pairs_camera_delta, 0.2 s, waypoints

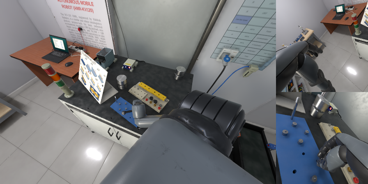R -15 134 797, 0 61 79, -1 -79 61, 5, tips 16 36 123, 24 58 124, 6 57 124, -14 42 57. L -544 156 28, 0 63 78, 73 53 -43, 96, tips 17 13 122, 29 -106 123, 6 -107 125, -18 -107 121. Base. Head -47 51. Camera 755, 0 -63 -78

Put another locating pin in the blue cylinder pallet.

R: position x=-1 y=+3 z=+4 rotation rx=+0.0 ry=+0.0 rz=+0.0 grip=-5 thumb thumb_x=+1 thumb_y=+13 thumb_z=-4 index index_x=+0 index_y=-5 index_z=-2 middle middle_x=+0 middle_y=-6 middle_z=-3 ring ring_x=+0 ring_y=+0 ring_z=+0 | L: position x=+0 y=+0 z=+0 | head pan=+0.0 tilt=-0.1
